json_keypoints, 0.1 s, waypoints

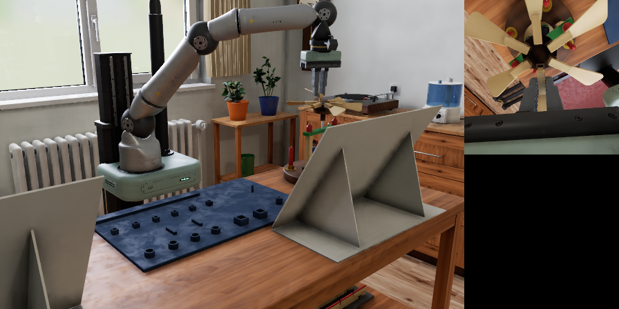R 529 360 266, -4 2 -100, -43 -90 0, 11. Base. Camera 1387 -678 431, -75 61 -26, 63 77 -1
{"arm": {"points": [533.6, 357.5, 386.0, 535.7, 374.2, 266.2, 522.5, 346.3, 266.0]}, "base": [0.0, 0.0, 0.000]}

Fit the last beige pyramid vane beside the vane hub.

{"arm": {"points": [533.6, 357.5, 384.0, 533.4, 369.3, 264.1, 524.8, 351.2, 264.0]}, "base": [0.0, -0.3, 0.000]}
